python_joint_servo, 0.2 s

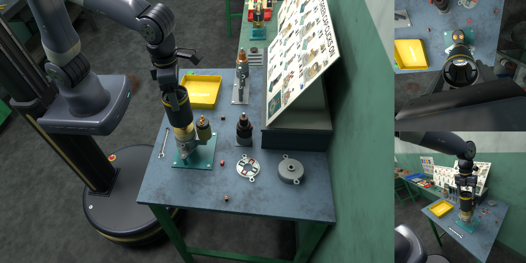R joints 16 23 87 0 70 -28, 466 -114 264, -1 0 -100, 21 -98 0, 76. Torso joints 529. Base. Camera 705 -663 793, -22 61 -76, 97 17 -14
arm.servo_j([0.272, 0.405, 1.514, -0.006, 1.227, -0.482])
arm.gripper.move(0.076)
torso.move(0.529)
base.move(0.000, 0.000, 0.000)

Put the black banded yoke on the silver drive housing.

arm.servo_j([0.273, 0.406, 1.517, -0.007, 1.224, -0.482])
arm.gripper.move(0.068)
